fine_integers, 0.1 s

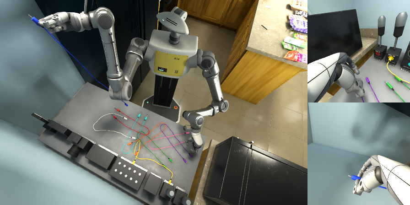R 452 -486 879, 86 -44 24, -35 -88 -33, 0, tips 18 42 121, 19 65 122, 7 49 68, -11 46 60. L 600 241 165, 26 -27 -93, -71 -70 0, 10, tips 17 -32 122, 18 -70 124, 7 -47 80, -11 -43 71. Base. Camera 866 -7 1229, -47 -5 -88, -18 98 4
45187,-48609,87869,17220,-7458,23952,0,1844,4247,12105,1871,6454,12234,707,4911,6760,-1104,4637,6031,59955,24119,16512,27202,-11312,5212,972,1667,-3230,12215,1830,-6984,12359,675,-4660,7982,-1061,-4320,7128,0,0,0

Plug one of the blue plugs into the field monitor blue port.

45331,-48608,91796,16769,-6951,24379,0,2143,7647,9905,2810,2719,9430,708,4919,6762,-1101,4562,6070,59961,24085,16555,27213,-11320,5206,934,1686,-3294,12208,1829,-7021,12312,673,-4671,8004,-1117,-4314,7075,3,0,0
